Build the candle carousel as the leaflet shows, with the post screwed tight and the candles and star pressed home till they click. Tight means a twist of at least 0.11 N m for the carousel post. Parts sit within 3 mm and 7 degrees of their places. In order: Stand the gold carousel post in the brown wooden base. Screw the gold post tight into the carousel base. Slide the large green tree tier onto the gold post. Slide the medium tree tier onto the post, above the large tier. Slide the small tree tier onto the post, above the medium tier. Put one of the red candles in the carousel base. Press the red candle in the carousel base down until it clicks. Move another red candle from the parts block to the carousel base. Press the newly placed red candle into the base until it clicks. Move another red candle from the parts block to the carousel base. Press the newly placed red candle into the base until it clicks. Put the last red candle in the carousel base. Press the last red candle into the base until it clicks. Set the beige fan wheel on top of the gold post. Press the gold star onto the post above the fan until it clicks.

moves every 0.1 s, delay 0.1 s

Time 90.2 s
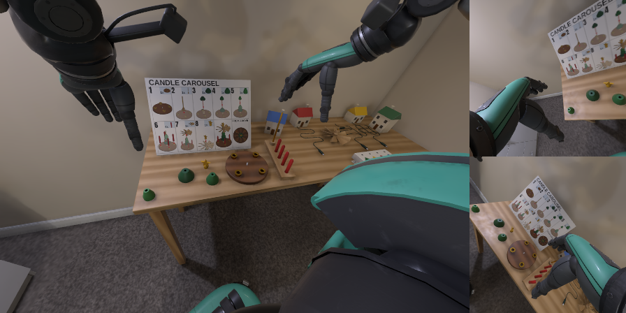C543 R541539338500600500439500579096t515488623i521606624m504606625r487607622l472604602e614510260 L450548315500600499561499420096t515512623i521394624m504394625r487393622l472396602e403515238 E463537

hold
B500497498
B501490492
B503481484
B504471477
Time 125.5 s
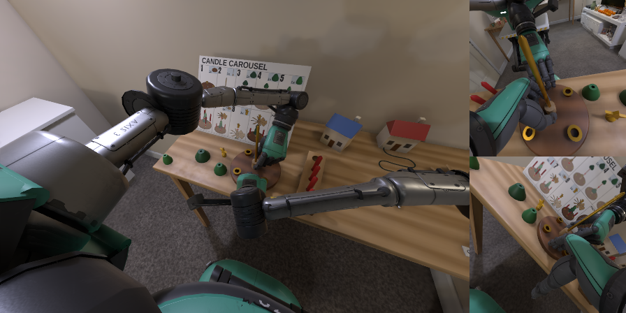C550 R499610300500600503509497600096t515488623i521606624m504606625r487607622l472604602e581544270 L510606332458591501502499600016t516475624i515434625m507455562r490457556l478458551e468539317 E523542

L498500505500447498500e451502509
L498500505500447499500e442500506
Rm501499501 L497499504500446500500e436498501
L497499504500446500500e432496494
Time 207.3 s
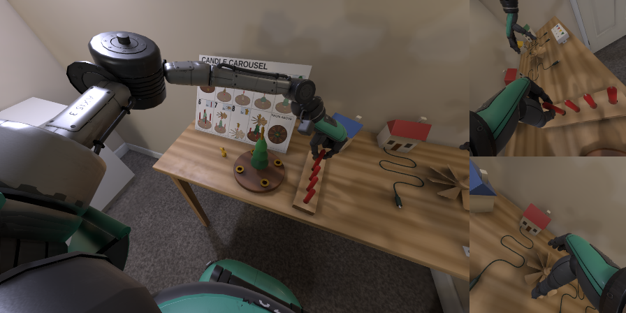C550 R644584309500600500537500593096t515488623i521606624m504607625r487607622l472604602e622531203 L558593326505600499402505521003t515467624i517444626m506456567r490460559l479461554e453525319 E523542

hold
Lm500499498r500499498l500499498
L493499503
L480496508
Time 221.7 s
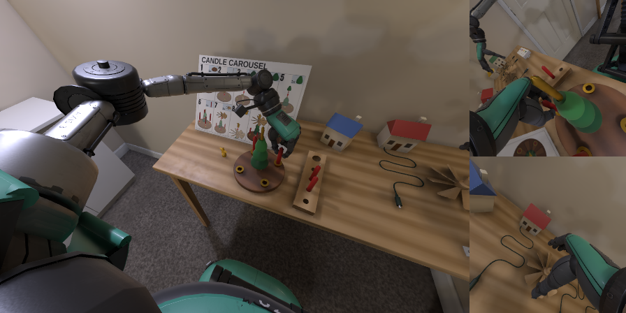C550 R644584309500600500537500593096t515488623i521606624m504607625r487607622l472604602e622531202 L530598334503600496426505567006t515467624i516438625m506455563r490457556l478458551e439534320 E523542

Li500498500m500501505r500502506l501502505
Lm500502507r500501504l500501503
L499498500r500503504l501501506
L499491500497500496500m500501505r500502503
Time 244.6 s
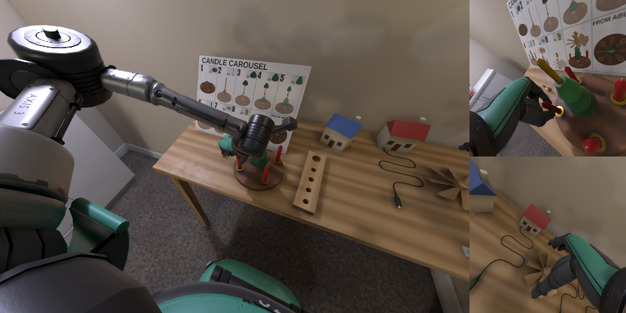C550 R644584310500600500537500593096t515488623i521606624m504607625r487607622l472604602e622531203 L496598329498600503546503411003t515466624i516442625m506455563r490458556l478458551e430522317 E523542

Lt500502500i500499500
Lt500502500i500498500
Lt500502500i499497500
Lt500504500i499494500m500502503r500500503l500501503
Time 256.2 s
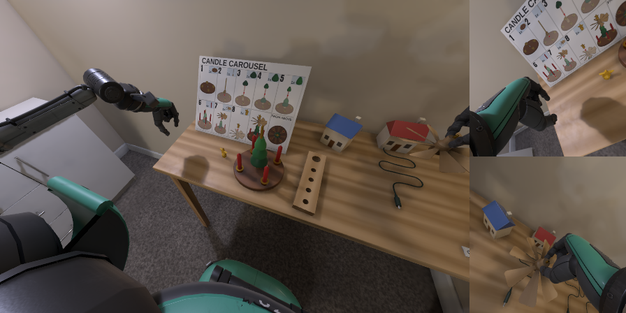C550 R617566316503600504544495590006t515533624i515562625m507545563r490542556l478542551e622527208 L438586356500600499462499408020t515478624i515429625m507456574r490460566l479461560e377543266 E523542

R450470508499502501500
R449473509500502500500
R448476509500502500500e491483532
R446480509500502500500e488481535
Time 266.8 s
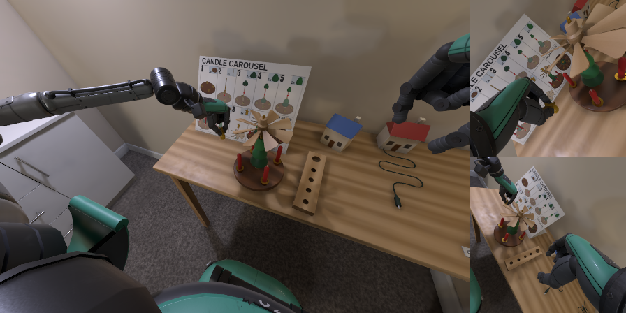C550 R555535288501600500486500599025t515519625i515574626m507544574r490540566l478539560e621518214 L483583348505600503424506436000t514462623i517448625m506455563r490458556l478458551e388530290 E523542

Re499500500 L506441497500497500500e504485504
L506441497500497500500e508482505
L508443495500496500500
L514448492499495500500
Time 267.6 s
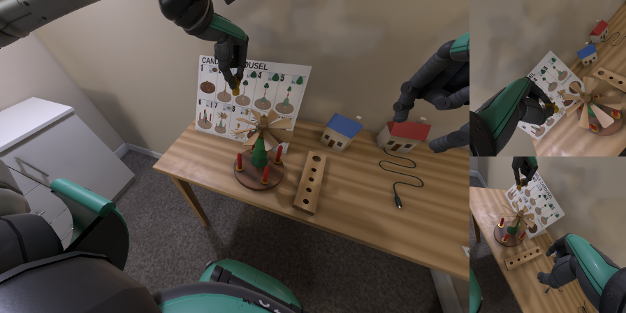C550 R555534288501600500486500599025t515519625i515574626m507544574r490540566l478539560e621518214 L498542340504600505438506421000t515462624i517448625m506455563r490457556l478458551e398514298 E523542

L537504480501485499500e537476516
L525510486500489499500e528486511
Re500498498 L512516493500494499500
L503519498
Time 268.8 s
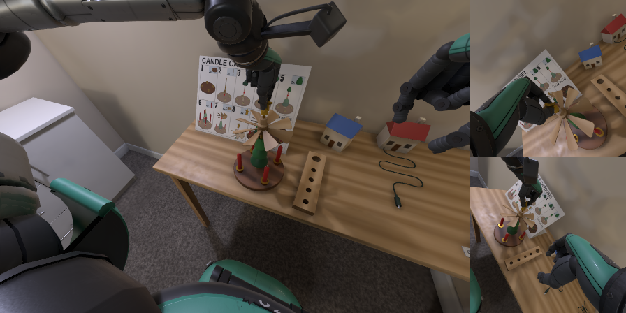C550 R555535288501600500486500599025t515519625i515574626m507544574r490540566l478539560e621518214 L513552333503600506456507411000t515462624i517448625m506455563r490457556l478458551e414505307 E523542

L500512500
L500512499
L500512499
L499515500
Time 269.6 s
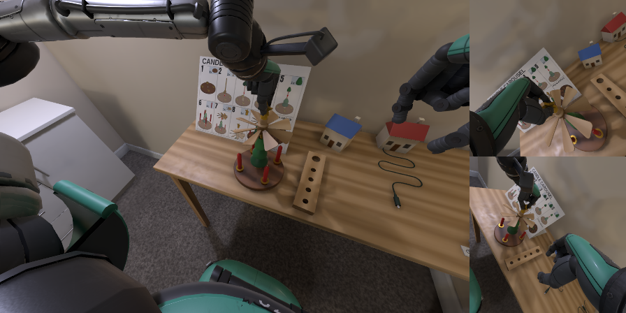C550 R555535288501600500486500599025t515519625i515574626m507544574r490540566l478539560e621518215 L513555333504600507456508411000t514460623i516447625m506455563r490457556l478458551e415507308 E523542

L499499501
L500497500
L500497500
hold
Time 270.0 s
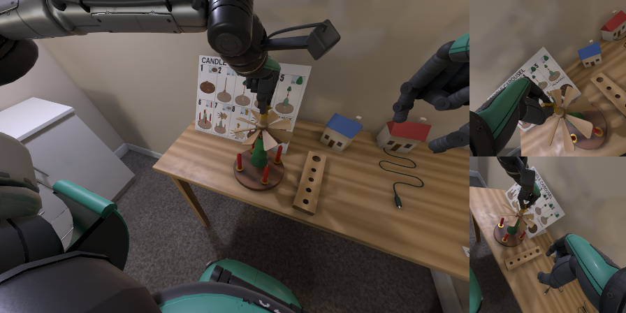C550 R555535288501600500486500599025t515519625i515574626m507544574r490540566l478539560e620518214 L513555332502600506456506411000t514461623i516447625m506455563r490457556l478458551e415506307 E523542

hold
hold
L499500500501500499500
L498501499502500498500
L498502498501500498500
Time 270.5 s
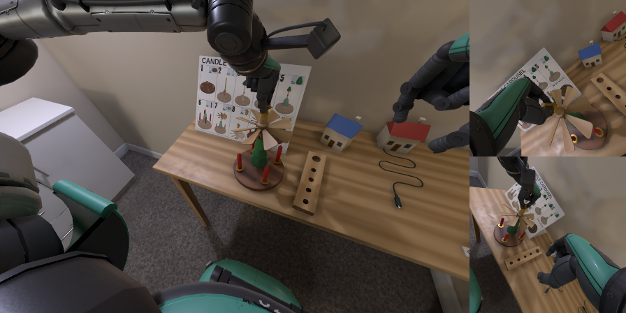C550 R555535288501600500486500599025t515519625i515574626m507544574r490540566l478539560e620518214 L513554333503600507456507411000t514461623i516447625m506455563r490457556l478458551e414506307 E523542

hold
L500500500
hold
hold
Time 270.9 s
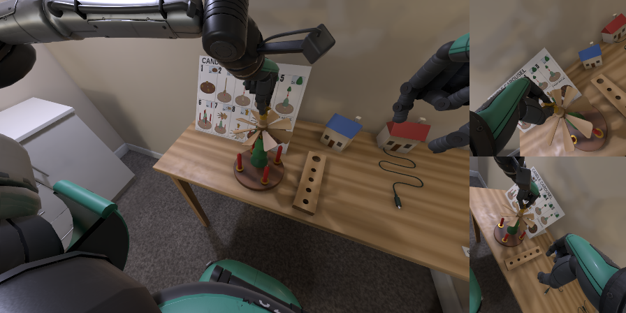C550 R555535288501600500486500599025t515519625i515574626m507544574r490540566l478539560e621518214 L512555332505600508456509411000t514461623i516447625m506455563r490457556l478458551e413507307 E523542

Lt503479491i504522489
Lt501493497i501508497
Lt500501500i500499500
Lt500501500i499499500
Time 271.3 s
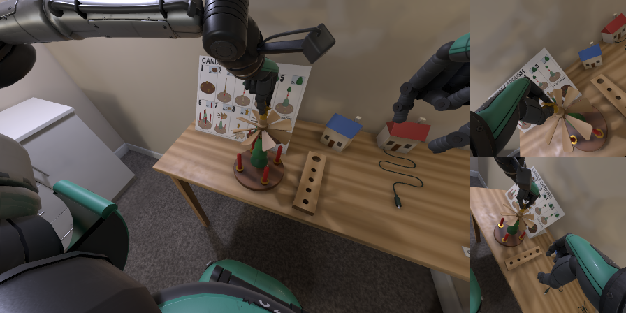C550 R555535288501600500486500599025t515519625i515574626m507544574r490540566l478539560e621518214 L512555332505600508456509411000t513461623i517447625m506455563r490457556l478458551e413507307 E523542

Lt501501500i500498500
Lt501502500i500498500
Lt501505500i499494500m500500502r500501501l500501501
Lt501512500i499487499r500500503
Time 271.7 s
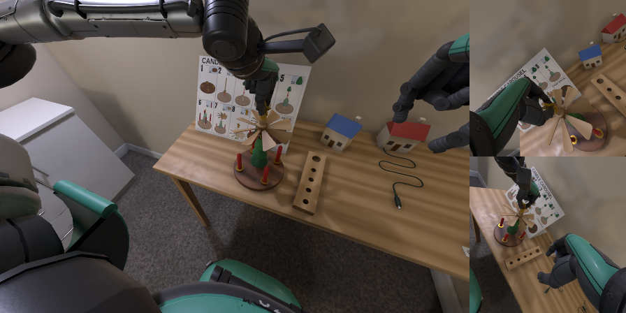C550 R555535288501600500486500599025t515519625i515574626m507544574r490540566l478539560e620518214 L512555332505600508456509411000t514464624i516444625m506455563r490457556l478458551e413507307 E523542

Lt501512501i499487500m500501507r500501504l500501504
Lm500501504r500503505
Lt500503500m500501507r500502506l501501506
Lt500501500m500500505
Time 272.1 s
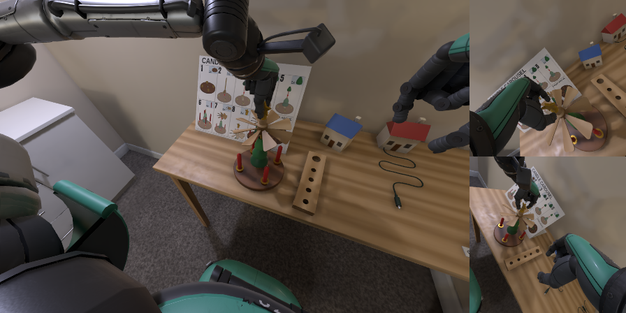C550 R555535288501600500486500599025t515519625i515574626m507544574r490540566l478539560e620518214 L512555332505600508456509411018t515476624i515430625m506456568r490459561l478460554e413507307 E523542

L500497500m500500505r500499503l501501504
L498486500r500500502e498493496
L494476502500501500500e492491492
L480479505499505500500l500500501
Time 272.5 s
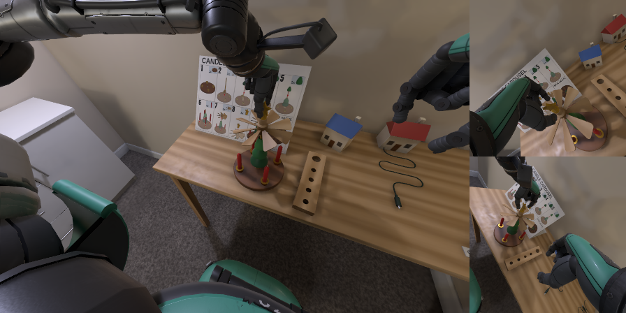C550 R555535288501600500486500599025t515519625i515574626m507544574r490540566l478539560e620518214 L512553332505600507456509411019t515477624i515430625m506457573r490459565l479461559e413506306 E523542

L465489509499509501500
L452499514498512502500
L444506516497514502500
L442509517498514502500
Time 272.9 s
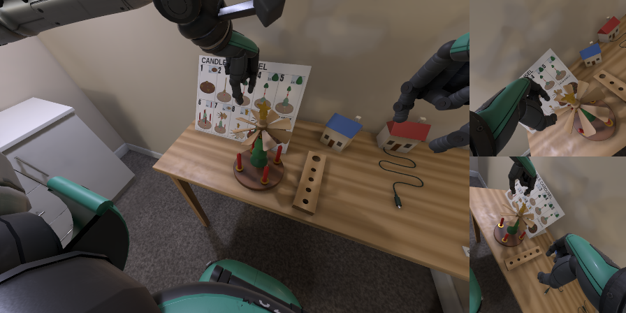C550 R555535288501600500486500599025t515519625i515574626m507544574r490540566l478539560e620518214 L499547336504600505445507417019t515477624i515430625m506456574r490460566l479461560e399512299 E523542

L443510516498514503500
L445509515498514503500
L450508514498513503500
L460506512499511503500
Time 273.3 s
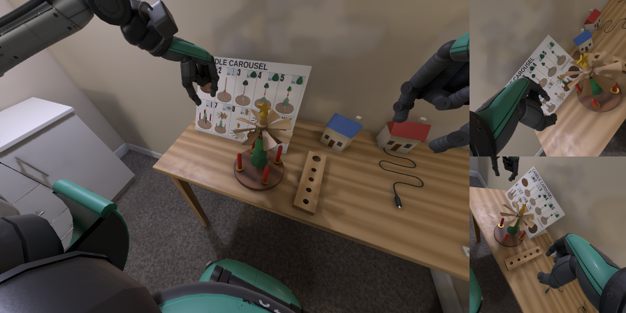C550 R555535288501600500486500599025t515519625i515574626m507544574r490540566l478539560e621518214 L474551343503600501429503430019t515477624i515430625m506456574r490460566l479461560e384526285 E523542

L471504508499508502500
L485502504500504501500
hold
hold
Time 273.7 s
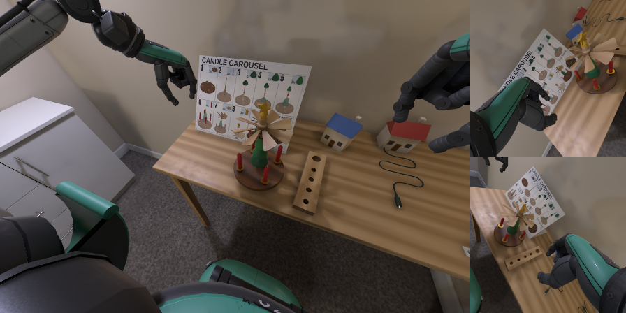C550 R555535288501600500486500599025t515519625i515574626m507544574r490540566l478539560e621518214 L461553346501600499421500439019t515477624i515430625m506456574r490460566l479461560e381530279 E523542

hold
hold
hold
hold
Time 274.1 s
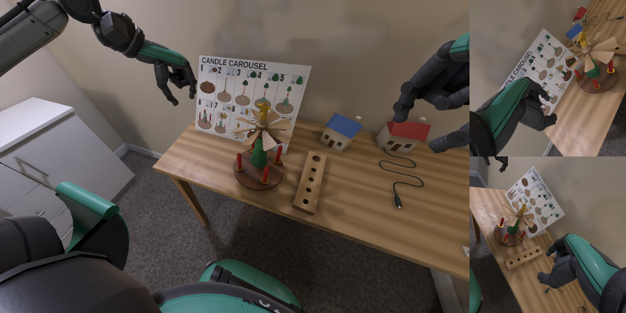C550 R555535288501600500486500599025t515519625i515574626m507544574r490540566l478539560e620518214 L461553346500600500421500439019t515477624i515430625m506456574r490460566l479461560e381530279 E523542

hold
hold
hold
hold
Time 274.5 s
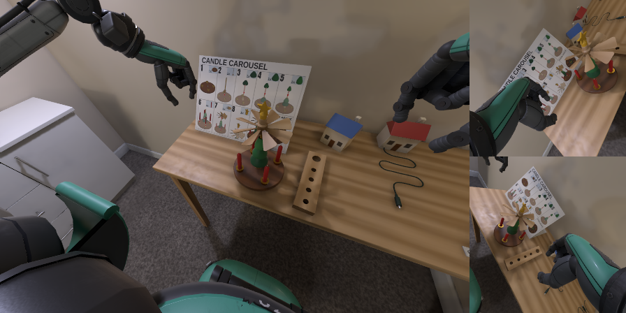C550 R555535288501600500486500599025t515519625i515574626m507544574r490540566l478539560e620518214 L461553346500600500421500439019t515477624i515430625m506456574r490460566l479461560e381530279 E523542

hold
hold
hold
hold
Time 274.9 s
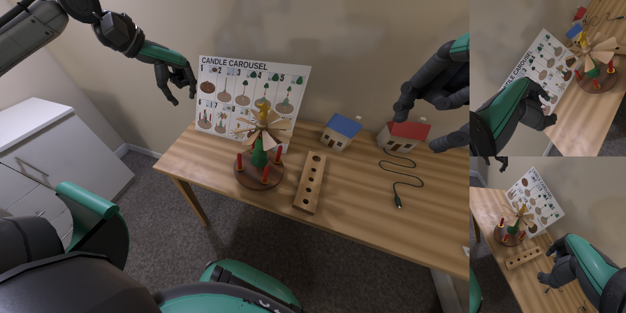C550 R555535288501600500486500599025t515519625i515574626m507544574r490540566l478539560e620518214 L461553346500600500421500439019t515477624i515430625m506456574r490460566l479461560e381530279 E523542

done
